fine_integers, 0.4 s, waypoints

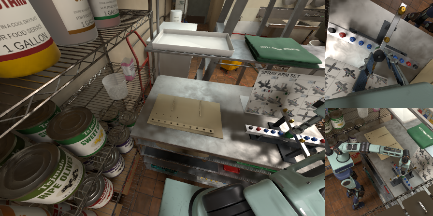R 486 -458 151, 0 0 -100, -64 77 0, 39. Base. Camera -5 153 678, 65 16 -75, 24 -97 0
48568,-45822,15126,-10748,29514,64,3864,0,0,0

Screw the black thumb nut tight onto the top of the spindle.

48736,-45776,15121,-6417,30756,-44,28,2,-6,2
